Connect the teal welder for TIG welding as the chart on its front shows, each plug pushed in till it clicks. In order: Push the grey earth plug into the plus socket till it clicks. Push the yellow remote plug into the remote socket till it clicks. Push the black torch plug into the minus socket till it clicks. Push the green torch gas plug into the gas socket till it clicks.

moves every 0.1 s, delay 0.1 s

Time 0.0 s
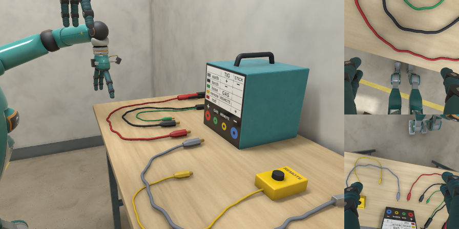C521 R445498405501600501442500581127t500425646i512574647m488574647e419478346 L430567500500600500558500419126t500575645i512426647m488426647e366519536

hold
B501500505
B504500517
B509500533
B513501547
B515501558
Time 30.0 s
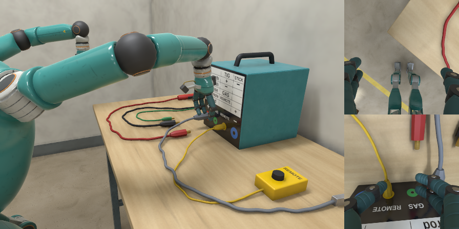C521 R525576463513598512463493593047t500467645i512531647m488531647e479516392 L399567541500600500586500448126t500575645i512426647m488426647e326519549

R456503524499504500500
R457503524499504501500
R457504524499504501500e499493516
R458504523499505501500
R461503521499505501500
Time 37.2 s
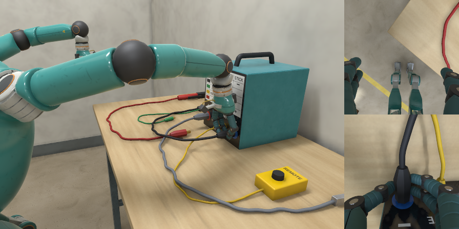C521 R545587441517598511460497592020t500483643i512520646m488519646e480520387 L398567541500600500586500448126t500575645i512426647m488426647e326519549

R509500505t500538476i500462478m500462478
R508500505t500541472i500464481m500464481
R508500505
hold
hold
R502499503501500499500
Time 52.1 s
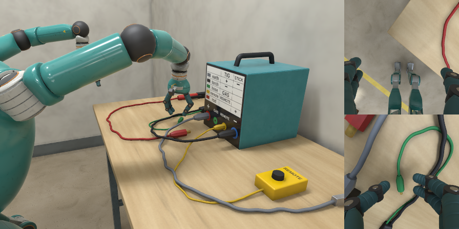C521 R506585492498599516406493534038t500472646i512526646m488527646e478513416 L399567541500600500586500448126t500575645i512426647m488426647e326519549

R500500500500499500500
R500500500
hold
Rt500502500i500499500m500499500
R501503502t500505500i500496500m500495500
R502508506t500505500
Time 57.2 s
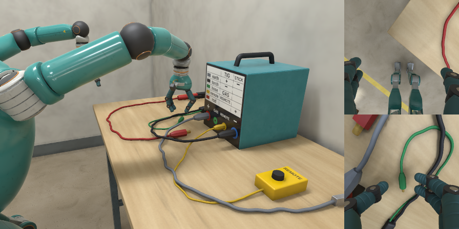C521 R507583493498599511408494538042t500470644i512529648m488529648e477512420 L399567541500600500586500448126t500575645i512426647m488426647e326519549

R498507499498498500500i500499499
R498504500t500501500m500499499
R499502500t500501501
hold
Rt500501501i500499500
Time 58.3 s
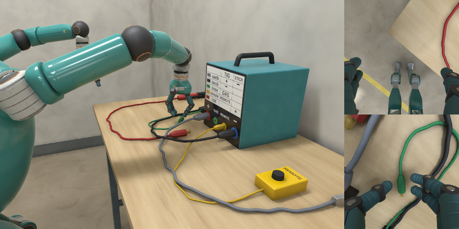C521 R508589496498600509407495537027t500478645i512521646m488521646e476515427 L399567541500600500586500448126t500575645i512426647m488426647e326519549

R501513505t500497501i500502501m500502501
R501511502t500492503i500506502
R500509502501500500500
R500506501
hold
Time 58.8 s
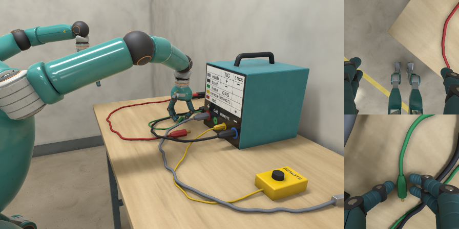C521 R509595498498600509407495537025t500478645i512520646m488520646e476517429 L399567541500600500586500448126t500575645i512426647m488426647e326519549

Rt500503500i500496500m500497500
Rt500504500m500496500
Ri500495500m500496500
Rt500504500i500495500m500496500
Rt500504500i500495500m500496500
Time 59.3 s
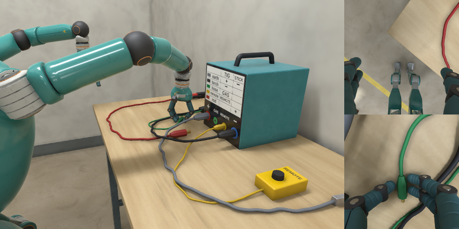C521 R509595498498600510407495537018t500482645i512516646m488517646e476517429 L399567541500600500586500448126t500575645i512426647m488426647e326519549

Rt500504500i500495500m500496500
Rt500499500i500495500m500495500
Rt500508497i500494498m500494498
Rt500526486i500481490m500481491
Rt500540472i500470481m500470482
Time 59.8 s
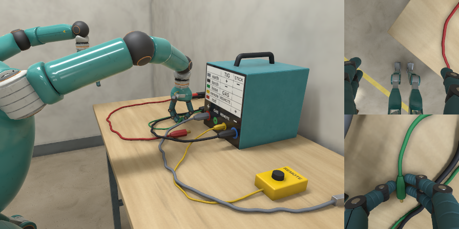C521 R509595498498600510407495537012t500484645i512512647m488513646e476517429 L399567541500600500586500448126t500575645i512426647m488426647e326519549

R500501500t500542469i500467479m500467480
Ri500467479
Rt500540471
Rm500467480
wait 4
R500497500
R500493500
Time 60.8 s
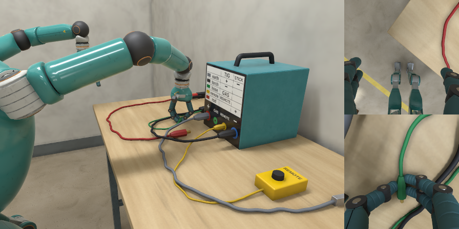C521 R509595498498600510407495537009t500487643i512511646m488512646e476517429 L399567541500600500586500448126t500575645i512426647m488426647e326519549

R500488500
R500486500
R500490501
hold
hold
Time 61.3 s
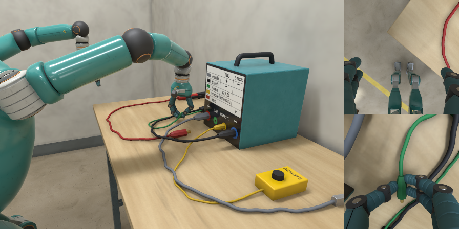C521 R509590498498600510407495537008t500487643i512511646m488512646e475515429 L399567541500600500586500448126t500575645i512426647m488426647e326519549

hold
R500492500500501500500
R501483499500503500500
R502472497500505500500e499492493
R504466493500507500500e500491491
R508472489500511500500e500492488
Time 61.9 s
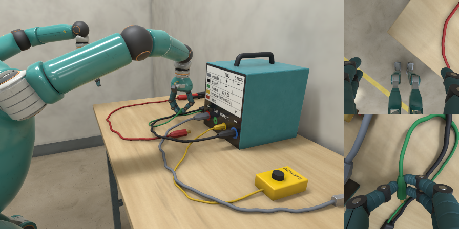C521 R509581497499600510409495542008t500487643i512511646m488512646e475512426 L399567541500600500586500448126t500575645i512426647m488426647e326519549

R510484485500514500500
R512494480500515500500
R514498477500516499500
R515499476500516499500
R515499476500516500500t500539472i500466478
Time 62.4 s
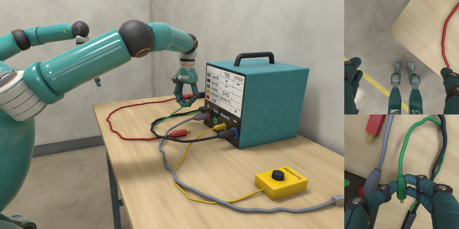C521 R516575487502599510424495565008t500487643i512511646m488512646e477510416 L399567541500600500586500448126t500575645i512426647m488426647e326519549

R515500476500516500500
R515500476499516500500
R515500476500516499500
R514501477500516499500
R512504482500514500500
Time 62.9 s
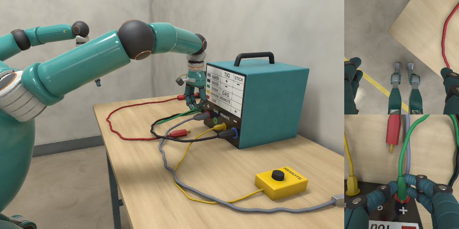C521 R524575474506599510447495585008t500487643i512511646m488512646e478510407 L399567541500600500586500448126t500575645i512426647m488426647e326519549

R510507487500512500500
R508514490
R507520494500502499500
R505520497
R502516500
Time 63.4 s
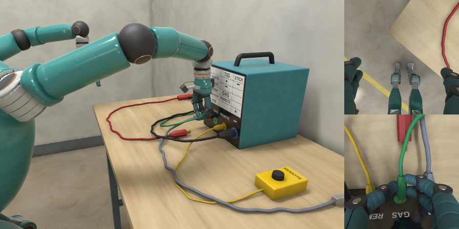C521 R529582468507599509460495592008t500487643i512511646m488512646e479512405 L399567541500600500586500448126t500575645i512426647m488426647e326519549

R501508501e502505501
hold
R500500499
hold
R500500500
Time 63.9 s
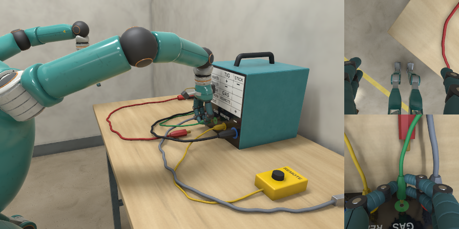C521 R529585468508599509460495592008t500487643i512511646m488512646e479514405 L399567541500600500586500448126t500575645i512426647m488426647e326519549

R502500501
R504501502
R505501502500499501500
R505501502
R505501502500500500500
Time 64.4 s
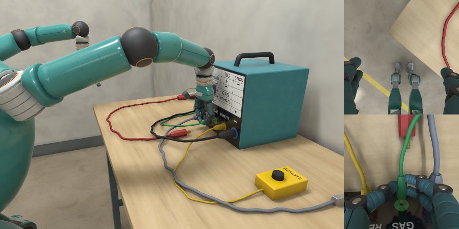C521 R531586469507599509459495591008t500487643i512511646m488512646e479514408 L399567541500600500586500448126t500575645i512426647m488426647e326519549

R504500501
R504500502
R505500502
R506500502
R507500503
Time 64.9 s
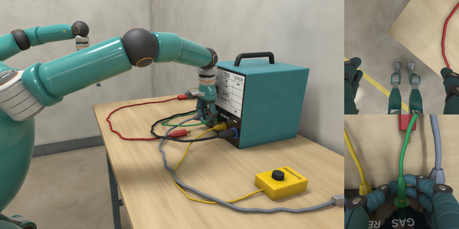C521 R533586469507599509460495591008t500487643i512511646m488512646e479515411 L399567541500600500586500448126t500575645i512426647m488426647e326519549

R507501503t500538473m500466479
R507501503
R508500503
R510500504
R511501505
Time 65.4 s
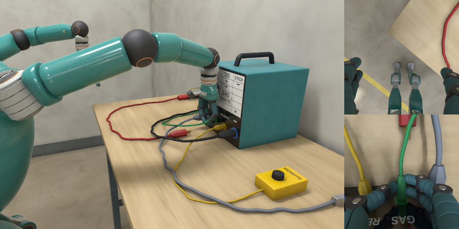C521 R534586470506599508460495591009t500487643i512511646m488512646e479516414 L398567541500600500586500448126t500575645i512426647m488426647e326519549

R511501504t500539471i500467479m500467480
hold
R509502504
hold
hold
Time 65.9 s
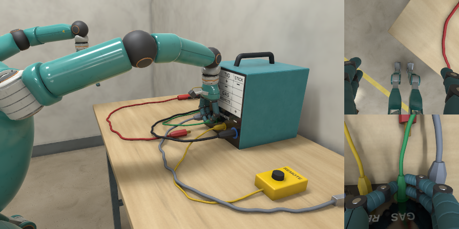C521 R535585470506600508459495591008t500487643i512511646m488512646e479516416 L398567541500600501586500448126t500575645i512426647m488426647e326519549

R503502501
R498501499
R497502499
hold
R498501500
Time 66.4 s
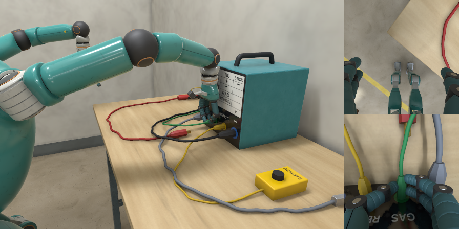C521 R535585470507599509460495591008t500487643i512511646m488512646e479515413 L399567541500600500586500448126t500575645i512426647m488426647e326519549

hold
Rt500531480i500474485m500474486
R499501500t500512495i500490496m500491496
Rt500499500i500501500m500501500
R499501500t500498500i500502500m500502500
R500500500t500497500i500503500m500503500
R499495499t500497500i500503500m500503500
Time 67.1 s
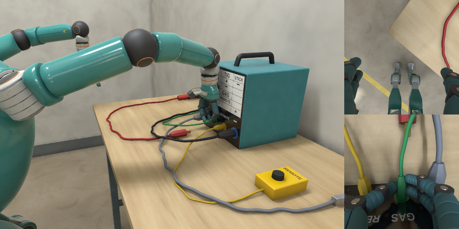C521 R535585470507599509460495591013t500484644i512514646m488514646e479515413 L399567541500600500586500448126t500575645i512426647m488426647e326519549

R498488499t500495501i500507500m500506500
R496477497t500486501i500514500m500513500
R491470495t500478501i500521500m500521500
R481469492t500473501i500526500m500526500
R471472488t500472500i500528500m500528500
